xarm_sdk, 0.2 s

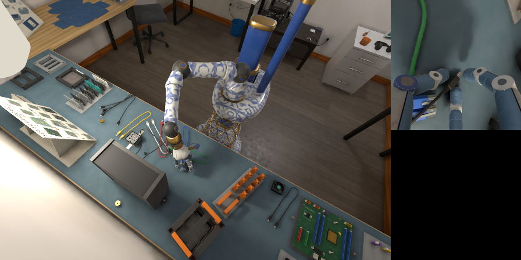R 612 -35 20, 25 54 -81, 96 -1 29, 24, tips 0 -20 146, 18 10 147, -17 10 146. Base. Camera 919 91 953, -49 -18 -85, -45 89 7
arm.set_servo_cartesian([611.6, -35.1, 20.1, 160.2, -31.2, 100.1])
arm.set_gripper_position(146)
arm.move_thumb(0.0, -19.8, 146.3)
arm.move_index(17.9, 10.3, 147.0)
arm.move_middle(-17.4, 10.2, 146.5)
base.move(0.0, 0.0, 0.0)

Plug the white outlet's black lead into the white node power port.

arm.set_servo_cartesian([612.4, -35.4, 16.0, 160.2, -30.9, 100.0])
arm.set_gripper_position(154)
arm.move_thumb(0.0, -20.7, 147.0)
arm.move_index(17.9, 10.0, 146.9)
arm.move_middle(-17.4, 9.7, 146.5)
base.move(0.0, -0.1, 0.0)
